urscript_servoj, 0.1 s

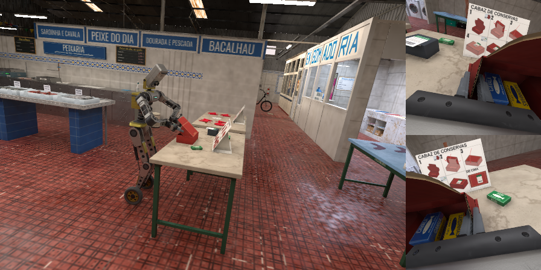R joints 47 40 -94 120 -28 -84 98, 462 -129 127, 95 -4 -30, -4 -100 2, 3. L joints 55 39 -102 118 -26 -80 101, 472 107 126, 95 -5 -30, -6 -100 -1, 18. Torso joints 445. Base. Camera 937 -2301 711, -12 96 -26, 98 15 10
servoj([0.8235, 0.7025, -1.6482, 2.0894, -0.4888, -1.4740, 1.7060]) # right
rq_move(249) # right
servoj([0.9518, 0.6756, -1.7716, 2.0538, -0.4471, -1.3999, 1.7686]) # left
rq_move(214) # left
set_torso([0.445])
set_base([0.000, 0.000, 0.0000])

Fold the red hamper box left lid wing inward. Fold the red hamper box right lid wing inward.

servoj([0.8239, 0.7010, -1.6453, 2.0936, -0.4755, -1.4804, 1.7012]) # right
rq_move(245) # right
servoj([0.9489, 0.6819, -1.7698, 2.0774, -0.4452, -1.4161, 1.7595]) # left
